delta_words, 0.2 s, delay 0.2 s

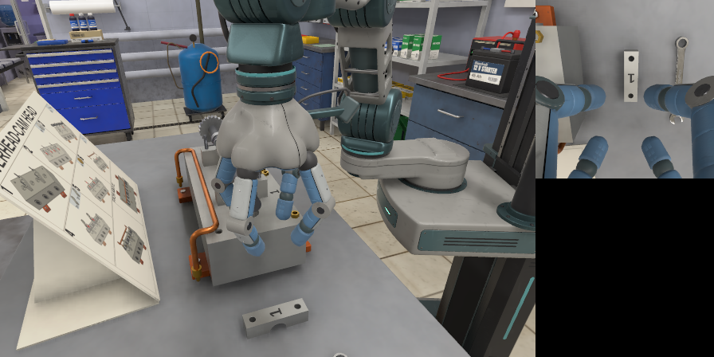R -3 243 340, 0 100 1, -45 1 -89, 56, tips 0 -37 158, 37 0 158, 0 38 158, -37 0 158. Base. Camera 413, -1 47 88, 100 3 0

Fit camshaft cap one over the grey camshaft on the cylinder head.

R right 3 down 79 near 8 tipaway 0 open 1t500500500i500500500m500500500r500500500 B500500500
